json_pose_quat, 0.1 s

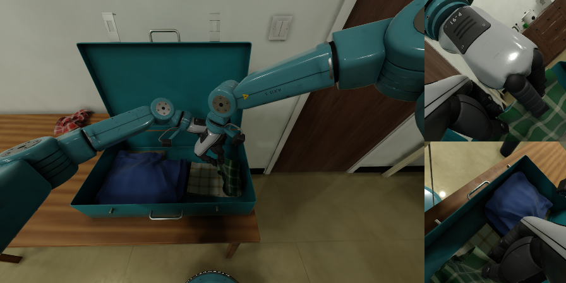R 457 -15 165, 1 -40 -92, -2 92 -40, 1, tips 14 33 125, 20 48 125, 5 50 126. L 529 -23 164, 0 -40 -92, -1 92 -40, 0, tips 15 -36 125, 22 -51 126, 4 -51 125. Base. Head 0 46. Camera 166 0 560, 70 0 -72, 0 -100 0
{"right": {"position": [0.457, -0.015, 0.165], "rotation": [0.003, -0.011, 0.979, -0.204], "gripper": 0.001, "thumb": [0.014, 0.033, 0.125], "index": [0.020, 0.048, 0.125], "middle": [0.005, 0.050, 0.126]}, "left": {"position": [0.529, -0.023, 0.164], "rotation": [0.001, -0.008, 0.979, -0.203], "gripper": 0.000, "thumb": [0.015, -0.036, 0.125], "index": [0.022, -0.051, 0.126], "middle": [0.004, -0.051, 0.125]}, "base": [0.000, 0.000, 0.000], "head": [0.000, 0.797]}

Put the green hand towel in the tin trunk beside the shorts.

{"right": {"position": [0.457, -0.004, 0.152], "rotation": [0.003, -0.011, 0.980, -0.199], "gripper": 0.000, "thumb": [0.016, 0.048, 0.121], "index": [0.020, 0.041, 0.122], "middle": [0.004, 0.046, 0.124]}, "left": {"position": [0.529, -0.012, 0.151], "rotation": [0.001, -0.008, 0.980, -0.199], "thumb": [0.016, -0.050, 0.121], "index": [0.021, -0.043, 0.123], "middle": [0.004, -0.048, 0.124]}, "head": [0.000, 0.796]}
